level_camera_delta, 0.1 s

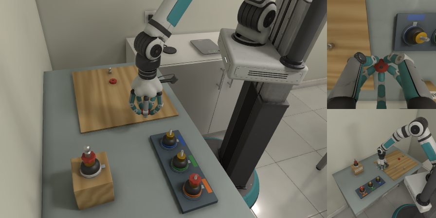R -18 562 665, 0 100 1, -56 1 -83, 29, tips 0 -23 146, 21 -8 146, 13 17 146, -14 19 146, -21 -7 147. Base. Camera 668, 5 64 77, 100 -8 0

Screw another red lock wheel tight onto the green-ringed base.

R533491455500500499485t500509496i486505493m492489493r508488494l515505493 B500500500
